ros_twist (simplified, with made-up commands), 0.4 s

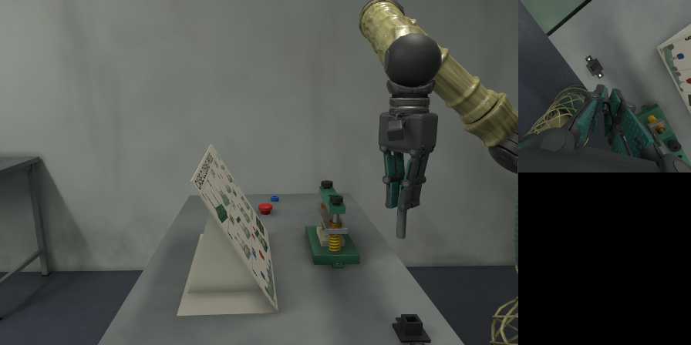R 599 137 231, 1 1 -100, 51 -86 0, 11. Camera 946 785 439, -14 -96 -22, -99 15 -2

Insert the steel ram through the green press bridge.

twist: {linear: {x: -0.002, y: -0.219, z: 0.084}, angular: {x: -0.01, y: 0.00, z: -0.34}}
gripper: {position: 0.000}
